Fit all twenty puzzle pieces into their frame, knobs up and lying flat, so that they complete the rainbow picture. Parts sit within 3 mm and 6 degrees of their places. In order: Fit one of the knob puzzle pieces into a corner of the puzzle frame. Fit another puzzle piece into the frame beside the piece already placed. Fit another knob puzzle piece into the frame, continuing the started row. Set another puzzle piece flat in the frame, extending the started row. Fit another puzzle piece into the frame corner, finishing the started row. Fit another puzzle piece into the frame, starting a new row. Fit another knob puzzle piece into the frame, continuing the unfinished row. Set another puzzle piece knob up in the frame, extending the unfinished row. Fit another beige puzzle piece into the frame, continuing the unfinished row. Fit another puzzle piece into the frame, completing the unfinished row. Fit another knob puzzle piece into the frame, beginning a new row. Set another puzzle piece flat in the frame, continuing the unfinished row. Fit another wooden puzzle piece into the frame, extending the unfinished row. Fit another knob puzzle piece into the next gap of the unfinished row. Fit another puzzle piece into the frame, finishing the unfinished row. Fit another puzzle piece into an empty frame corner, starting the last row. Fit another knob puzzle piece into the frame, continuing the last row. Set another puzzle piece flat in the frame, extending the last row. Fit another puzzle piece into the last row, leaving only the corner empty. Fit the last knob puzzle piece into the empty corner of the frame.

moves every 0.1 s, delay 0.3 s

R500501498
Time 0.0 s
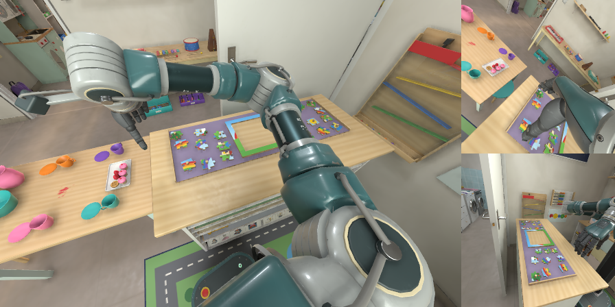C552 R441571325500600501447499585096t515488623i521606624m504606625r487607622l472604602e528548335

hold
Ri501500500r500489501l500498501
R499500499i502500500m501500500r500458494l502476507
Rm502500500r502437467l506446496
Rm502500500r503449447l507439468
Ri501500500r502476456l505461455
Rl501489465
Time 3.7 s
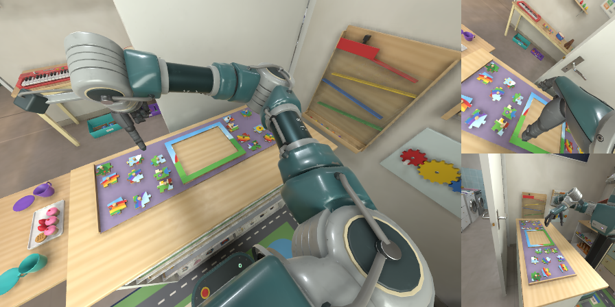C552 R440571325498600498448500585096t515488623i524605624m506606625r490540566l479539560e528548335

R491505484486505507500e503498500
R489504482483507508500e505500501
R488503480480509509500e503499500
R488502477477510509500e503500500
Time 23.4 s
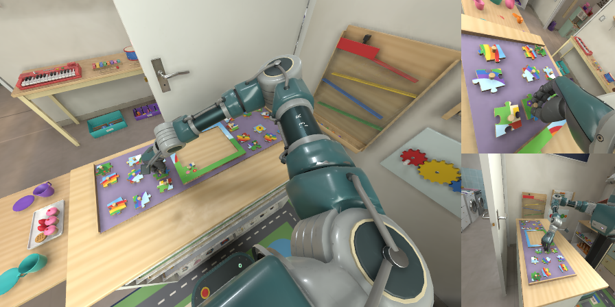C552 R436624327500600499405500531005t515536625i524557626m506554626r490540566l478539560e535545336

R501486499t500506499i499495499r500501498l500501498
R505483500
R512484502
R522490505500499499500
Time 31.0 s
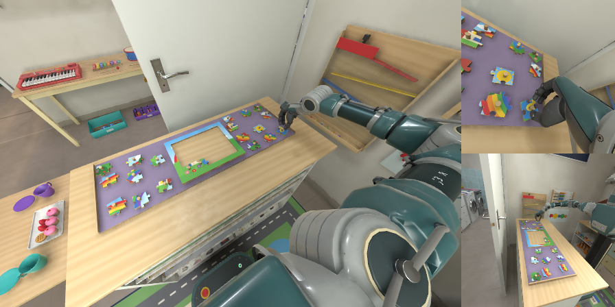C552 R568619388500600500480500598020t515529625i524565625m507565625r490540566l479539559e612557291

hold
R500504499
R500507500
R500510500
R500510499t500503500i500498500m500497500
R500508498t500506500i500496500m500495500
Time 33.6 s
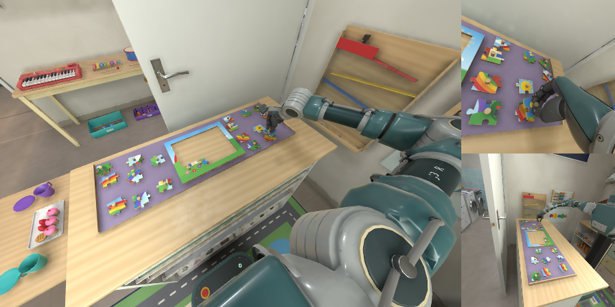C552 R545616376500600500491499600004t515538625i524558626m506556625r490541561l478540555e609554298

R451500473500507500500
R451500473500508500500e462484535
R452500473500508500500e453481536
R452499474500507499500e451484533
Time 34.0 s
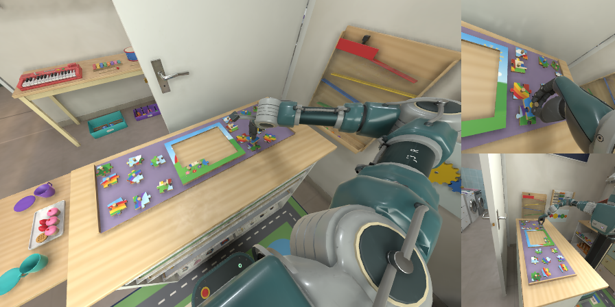C552 R524617365500600500503500600004t515538625i524558626m506556625r490541561l478540555e597551312

R452501473499507499500e445490531
R453500475500507500500t500504499e444493526
R459500478500506500500e450495519
R468501482500505500500e459498512
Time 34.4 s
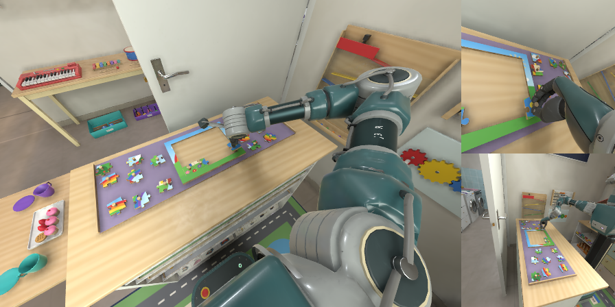C552 R502616353500600500514500599004t515538625i524558626m506556625r490541561l478540555e575543327

R480504488500503500500
R489508493
R496509497500501500500
R498509498
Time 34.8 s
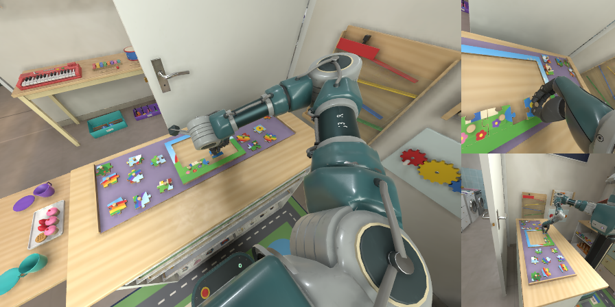C552 R487616345500600500522500598004t514538625i524558626m506556625r490541561l478540555e560542333

hold
R500502499
hold
hold
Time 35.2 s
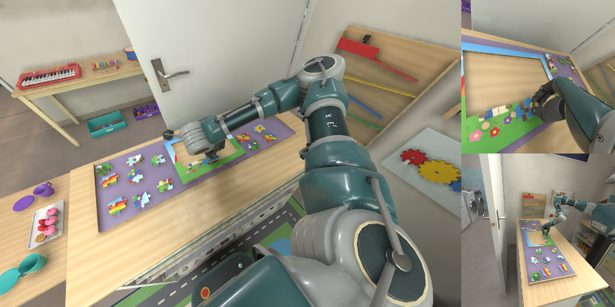C552 R484620343500600500524500597004t514538625i524558626m506556625r490541561l478540555e555544334

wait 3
R499500498
R498501497499499501500
R497502496498499502500
R498503497
hold
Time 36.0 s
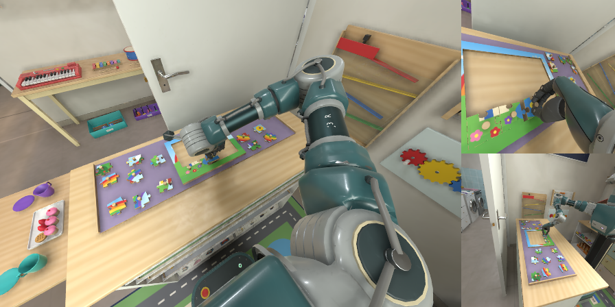C552 R484620343500600500523500597004t514538625i524558626m506556625r490541561l478540555e555544334

R500502499
R500502499
R500503499
R500504499
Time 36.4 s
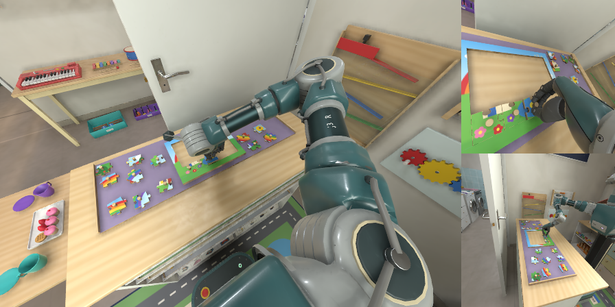C552 R484621343498600498523502597004t514538625i524558626m506556625r490541561l478540555e555545334

R500504499
R500504499
R499503499501501500500
R499502499
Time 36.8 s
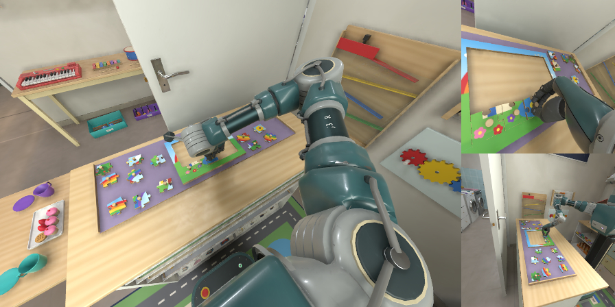C552 R484622343498600498523502597004t514538625i524558626m506556625r490541561l478540555e555545334

R500501499
hold
hold
hold
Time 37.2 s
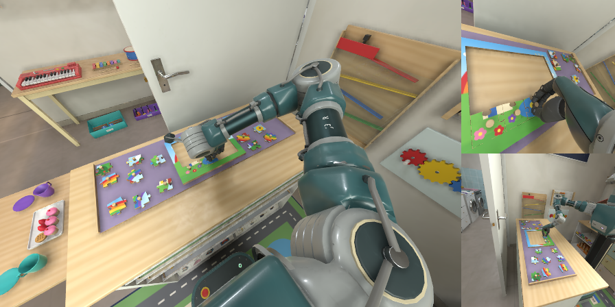C552 R484623343498600499523502597004t514538625i524558626m506556625r490541561l478540555e555546334

Rt500502499i500498499m500499499
Rt499500500i500499500m500499500
Rt500499500i500501500m500501500
Rt500498500i500502500m500502500
Rt500498500i500503500m500503500
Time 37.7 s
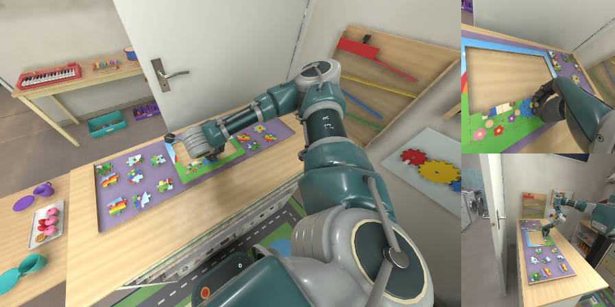C552 R484623343498600499523502597004t514537625i524558625m506556625r490541561l478540555e555546334

Rt500497500i500504500m500504500
Rt501493500i500506500m500507500r500500502l500500502
Rt501494500i500504500l500499503
Ri500502500
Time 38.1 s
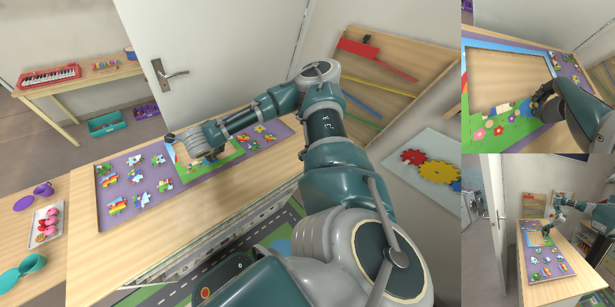C552 R484623343498600499523502597009t514535625i524560626m506558625r490541561l478540555e555546334

Rt500499500r500500502l501499503
R499496499500500499500l500500502
R499487499501500498500r499500502
R501484502l500500501
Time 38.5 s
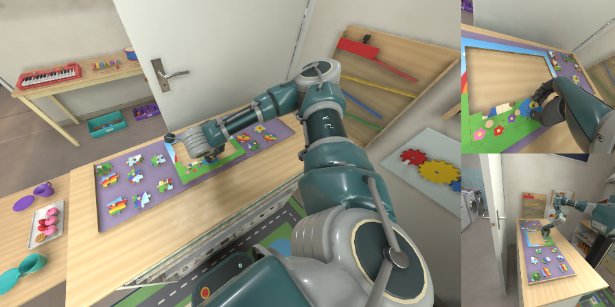C552 R484623343498600499523502597020t515529625i524565626m506564625r491541563l479539558e555546334

R505489508r500499501
R511495519500501500500r500499501e517494496
R517499531500502500500e521495494
R522500541500503500500e523500493
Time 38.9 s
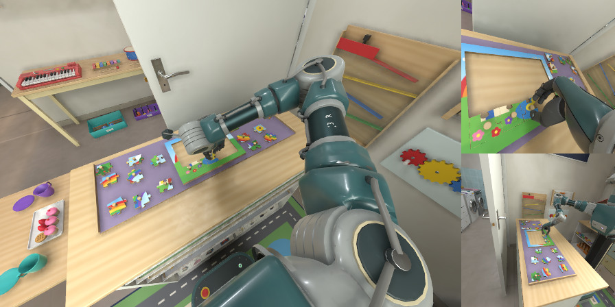C552 R484618344500600500523500597020t515529625i524565626m506564625r490541565l478539560e555544334

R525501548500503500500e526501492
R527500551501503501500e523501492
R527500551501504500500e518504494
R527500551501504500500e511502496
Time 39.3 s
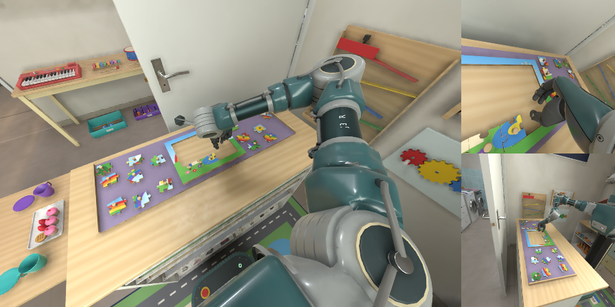C552 R492617359500600499527501596020t515529625i524565626m506564625r490540566l479539560e563543332

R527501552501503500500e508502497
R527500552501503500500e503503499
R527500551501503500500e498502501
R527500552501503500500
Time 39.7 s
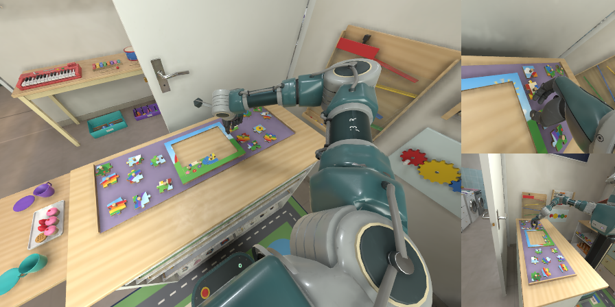C552 R504618383500600499532501595020t515529625i524565626m506564625r490540566l479539560e570544329

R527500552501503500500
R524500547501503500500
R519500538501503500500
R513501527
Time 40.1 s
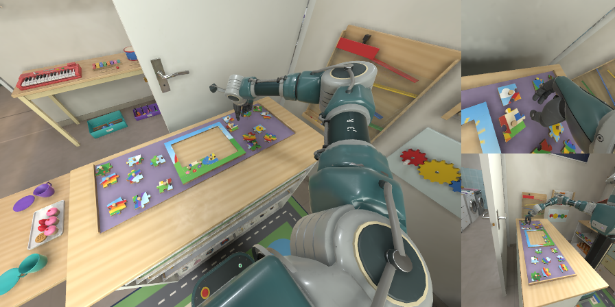C552 R517618406500600499536501593020t515529625i524565626m506564625r490540566l479539560e570545329

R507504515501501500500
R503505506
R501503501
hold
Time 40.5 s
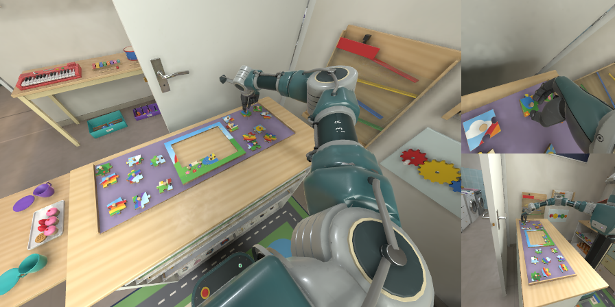C552 R525618421500600499539501592020t515529625i524565626m506564625r490540566l479539560e564548332

hold
hold
hold
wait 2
R499499498
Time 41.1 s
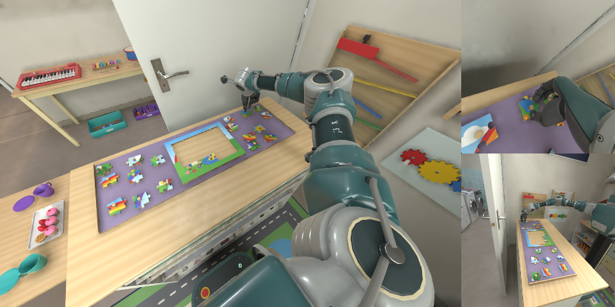C552 R526619422500600500539500592020t515529625i524565626m506564625r490540566l479539560e562550332

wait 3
R499503499
R499507499e495501501
R499510499e496502500
R500509498t500504500i500497500m501497500e497504501
R500508498t500507500i500495500m501495500e497502500
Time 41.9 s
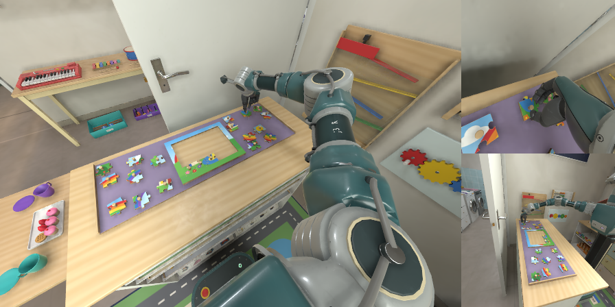C552 R525619422500600500539500592020t515529625i524565626m506564625r490540566l479539560e562550332

R500506498i500494500m500495500e497503501
Rt500506500i500494500m500495500
Rt500506500i500494500m500495500
Rt500506500i500494500m500495500
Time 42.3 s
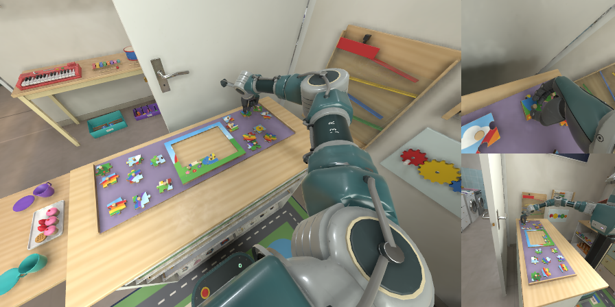C552 R525624422500600500539500592012t515534625i524561626m507561625r490540566l479539560e561550333

Rt501503499i500498499m500499499
Rt501506497i499498498m500498498r500501498l500500498
Rr500500497
R499499499i499498499l501500497
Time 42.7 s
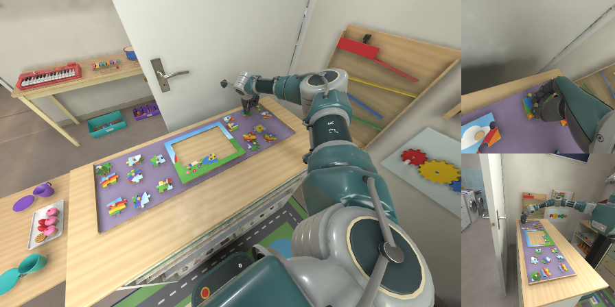C552 R525624422500600500539500592005t515537626i524556626m507557626r490540566l479539560e561551333

R499492498r500500497
R499485497
R497482492500496500500r500501498l500501498
R494483485500491500500
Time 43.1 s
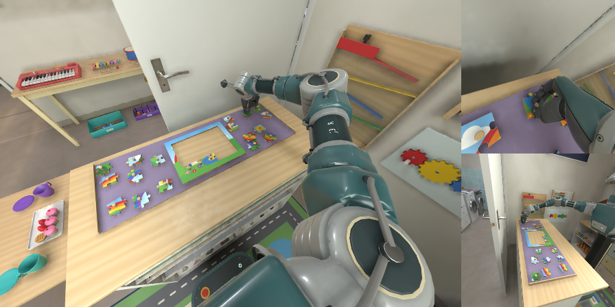C552 R525623422500600500539500592004t515538624i524557625m507558625r490540563l479539557e561550332

R490490474500484501500
R486496464500477501500
R482499456500471500500e533497485
R479500452500468500500e531498484
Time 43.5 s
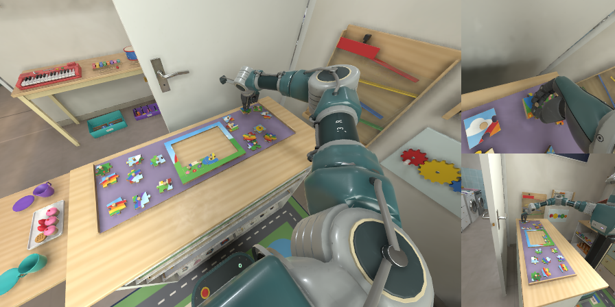C552 R524617419500600500533500594004t515538624i524557625m507558625r490541561l479540555e566547331

R478500451499467501500e528500484
R479501450499467501500e526503484
R479501450499467501500e521503486
R479501450499467501500e517503488
